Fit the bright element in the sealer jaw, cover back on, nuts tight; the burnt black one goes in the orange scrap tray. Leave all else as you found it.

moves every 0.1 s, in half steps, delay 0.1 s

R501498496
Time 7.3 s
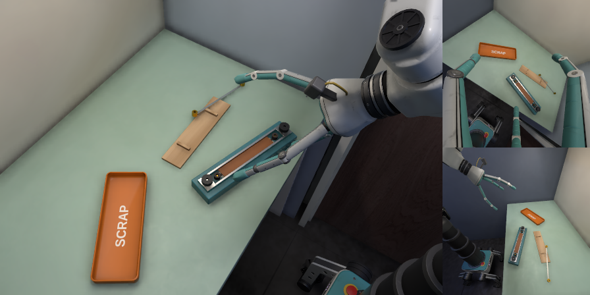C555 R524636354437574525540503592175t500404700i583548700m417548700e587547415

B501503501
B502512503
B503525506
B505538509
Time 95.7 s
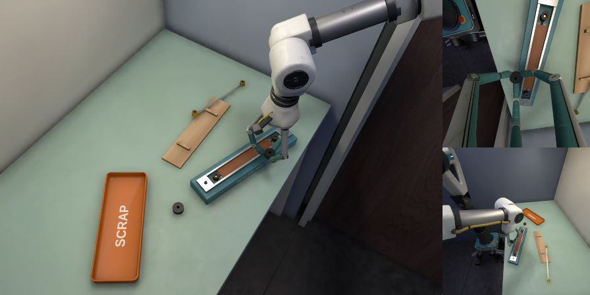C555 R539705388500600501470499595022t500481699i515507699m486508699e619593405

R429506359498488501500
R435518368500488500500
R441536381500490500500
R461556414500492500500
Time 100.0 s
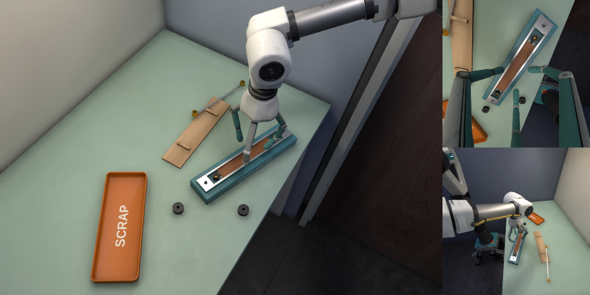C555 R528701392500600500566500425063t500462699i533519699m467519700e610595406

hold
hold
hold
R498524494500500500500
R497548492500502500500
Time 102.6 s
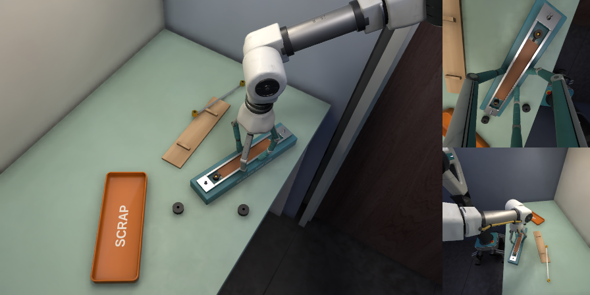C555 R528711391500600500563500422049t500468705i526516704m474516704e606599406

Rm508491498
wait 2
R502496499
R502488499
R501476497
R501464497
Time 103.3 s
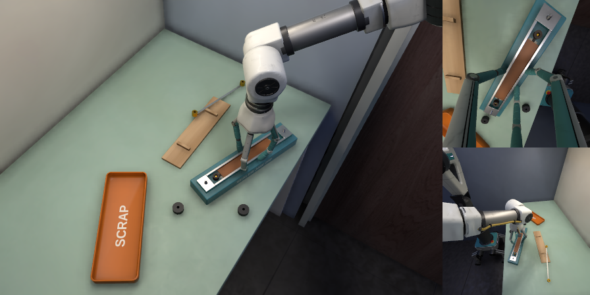C555 R528711392500600500563500422047t500468705i524516704m476516704e607599406

R501456496
R501454497
R501464496
hold
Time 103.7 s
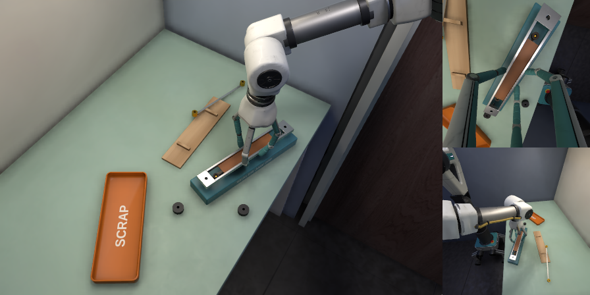C555 R528705391500600500563500422047t500468705i524516704m476516704e608597406

hold
R499494498
hold
hold
R502496518500496500500
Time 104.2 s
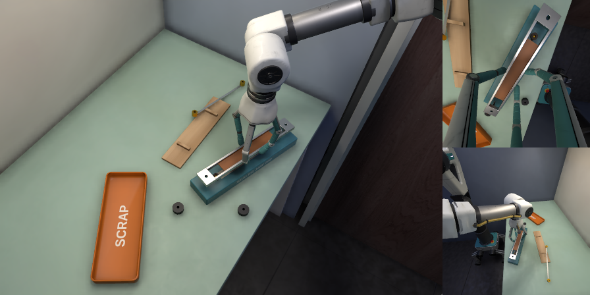C555 R528703391500600500563500422047t500468705i524516704m476516704e609597406

R504496543500492500500
R505496578500488500500
R508496605500482500500
R509496626501480502500e506496500
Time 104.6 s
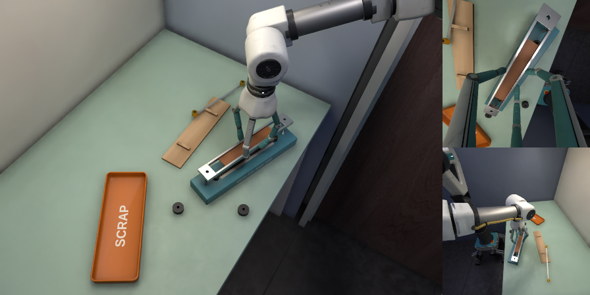C555 R528703397500600500565500424047t500468705i523516704m476516704e610597406

R510500636501478502500
R509520626501480502500
R508544605503482501500
R504566568
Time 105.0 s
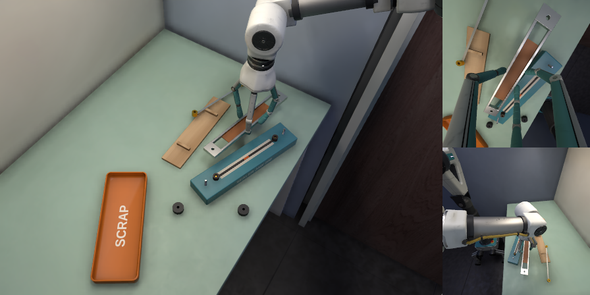C555 R529704417500600499573500432047t500468705i523516704m476516704e611596406

R501572535
R502562512
R503546501
R501526497
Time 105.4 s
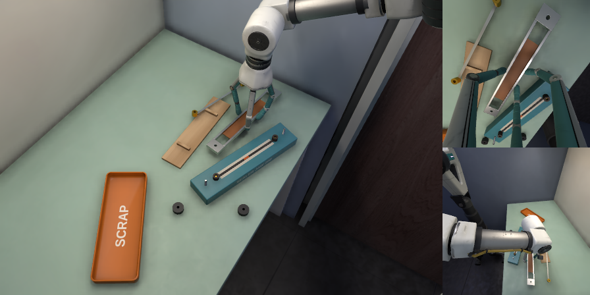C555 R529715426500600500577500436047t500468705i523516704m476516704e607601406

R501510497500500500500
hold
hold
hold
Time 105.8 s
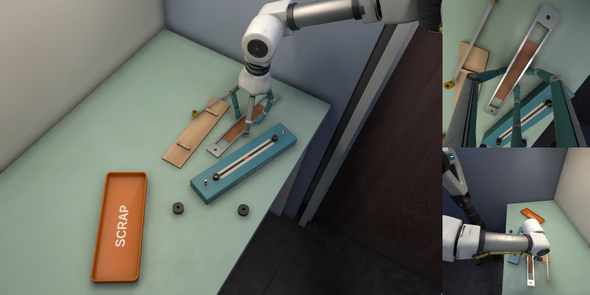C555 R530718426500600500577500436047t500468705i523516704m476516704e606602405

Rt500509499i495493499m505494499
Rt500503500i498498500m502498500
Rt500499500i501500500m499500500
Ri501501500m498501500
Rt500498499i502501499m497501499
R501492497t500498499i503501499
R501470496t500498499i505501499m497501499
R502442493t500500497i504501497m497500497
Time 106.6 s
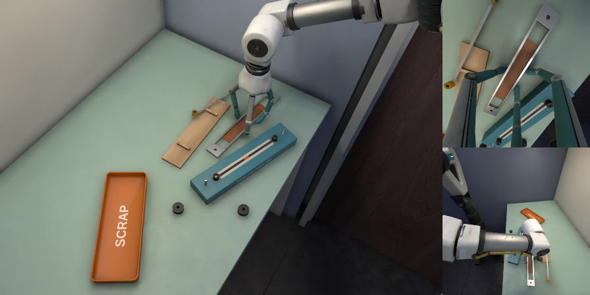C555 R530718426500600500577500436052t500464704i525517704m474517704e606602405

R514414480t500499497i504501497m495501497
R533402461500502500500t500495497i507503497m493503497
R560420433500506500500t500490498i510505498m490505498
R581452414500508500500t500493499
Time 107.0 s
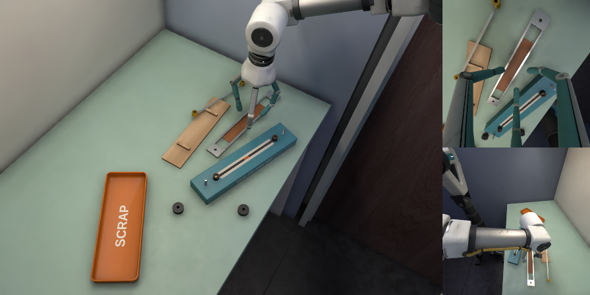C555 R531708424500600500576500435061t500462701i531519701m469518700e611598405

R582478411499508498500m496502500
R569490424499506498500i501500500
R544494447499504498500t500501500
hold
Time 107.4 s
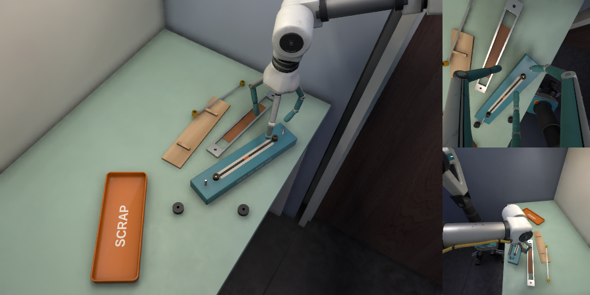C555 R543702412500600501574501433077t500455700i539523699m462522700e625595403

hold
hold
hold
R501498497
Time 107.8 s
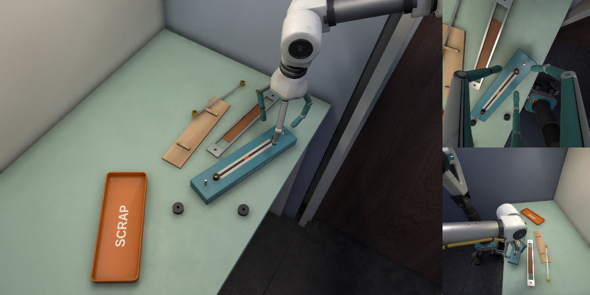C555 R546702409500600500573500432076t500456700i539522700m462522700e628594403

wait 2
R501520497t500506500i495497500m505497500
R501540497t500511500i490494500m510494500e489502504
R501554497t500512500i490494500m510494500
R501552497t500513500i489494500m511494500
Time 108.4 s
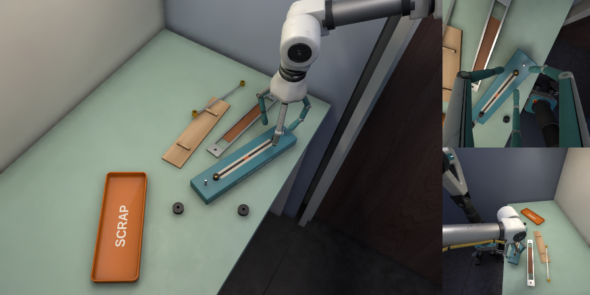C555 R546706409500600500573500432060t500464700i532518700m469518700e627595403

R501538497t500512500i489494500m511494500
Rt500505499i494497499m506496499
Rt500516495i481489494m519489494
Rt500502500i498499500m502499500
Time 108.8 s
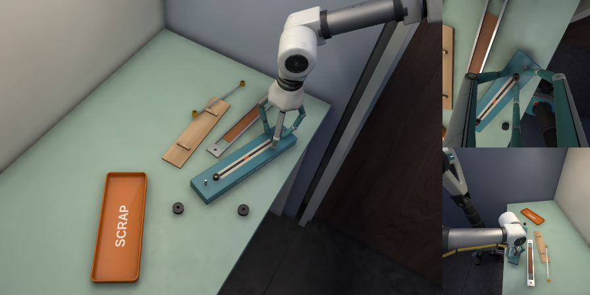C555 R546712409500600500573500432034t500477699i520512699m480512699e624596403

Rt500510498i488493497m512493497
Rt500493503i507504503m493504503
Rt500499502i502501502m498501502
Rt500501502
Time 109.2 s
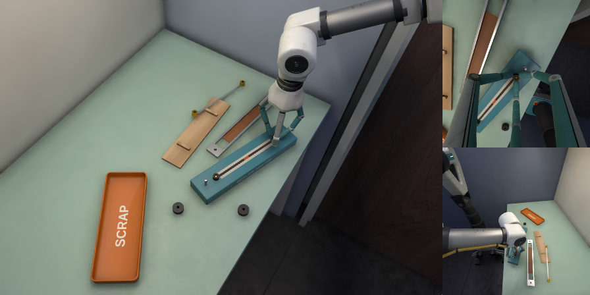C555 R546712409500600500573500432021t500482699i514508698m486508698e624596403

R499496498500502500500i501500501m499500501
Rt500506500i501500500
Rt500506500
Rt500506500
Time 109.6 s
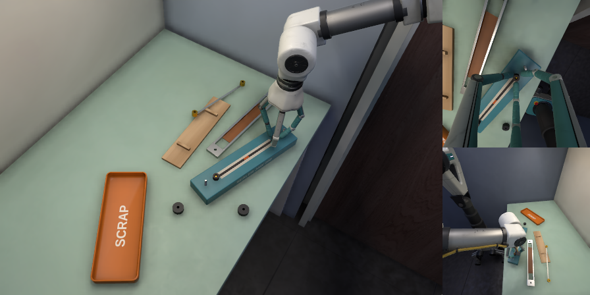C555 R546712409500600500573500431021t500487700i516509700m484509700e624596403

Rt500504498i494497498m506497498
Rt500509495i486492495m514492495
Rt500514493i480489492m520489491
Rt500512495i486492494m515492494
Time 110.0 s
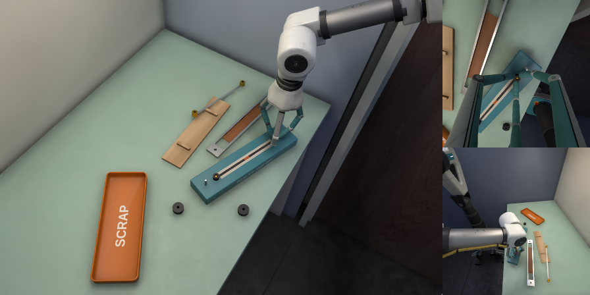C555 R546712409500600500573500431011t500491698i512507698m489506698e624596403

hold
Ri485491494
R501494497t500512496
R501486497m515492494
R499478498i484490494
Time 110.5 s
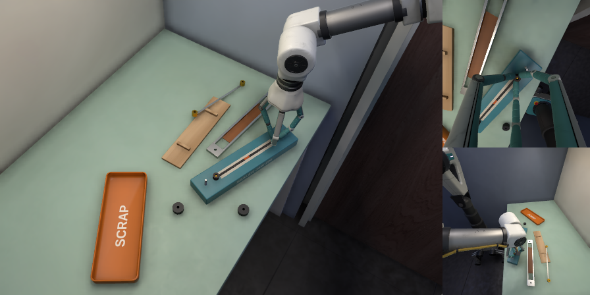C555 R546712409500600500573500431010t500491698i511507698m489505698e624596403

R495476504501494502500t500513495i483489493m517491493
R489480510500488500500
R483490518500484500500
R478500522500482500500
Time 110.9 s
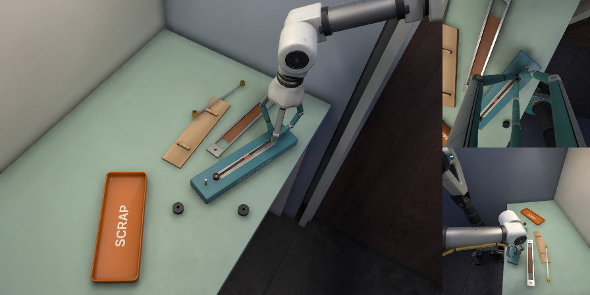C555 R545709410500600500574500433010t500492698i511507698m489505698e625595403

R484510516500486500500
R491518510
R496516501
hold
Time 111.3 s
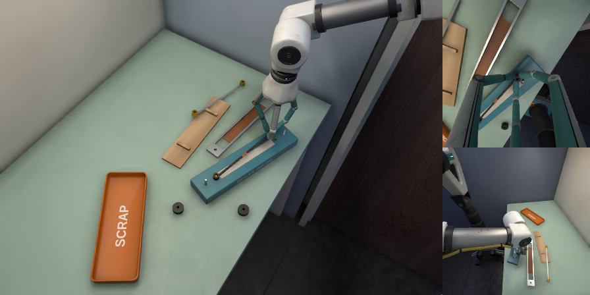C555 R543711413500600500579500439010t500492698i511507698m490505698e621596404

hold
R501498497
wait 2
Rt500506498i491494497m509496497
R501496497500498500500t500501500i500500501m501500500
Rt500499500i501500500m499500500
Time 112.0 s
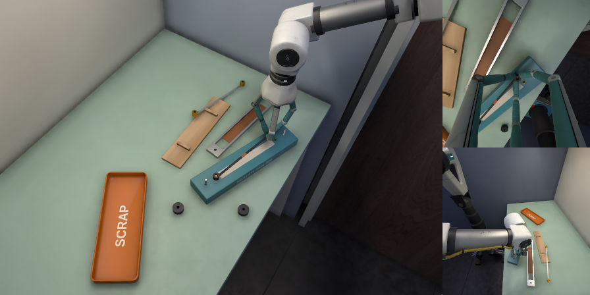C555 R542712413500600500580500439010t500491698i512507698m489506698e621597404

Rt500499500i501501500m499501500
Rt500498499i501501499m499501499
R501492497t500498500i502501500m498501500
R501470496t500491500i506503500m494503500
R495446491503502503500t500491501i505503501m494503501
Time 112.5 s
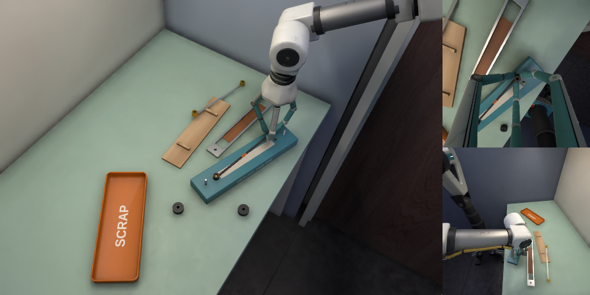C555 R543712413500600500580500440016t500489698i514508698m487507698e621597404

R475434468512506511500t500493501i503502501m496503501
R451436441519512519500t500497501
R424450412525518525500
R404464391525522525500e453496512
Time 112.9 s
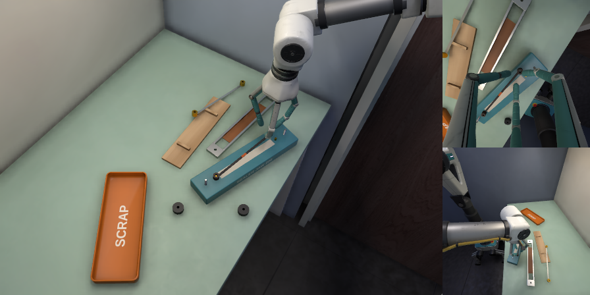C555 R539704410496600504578506438030t500479699i519511699m482510699e624595404

R391482383514526516500
R385494383499526504500
R386502393485526492500
R396508404475522483500
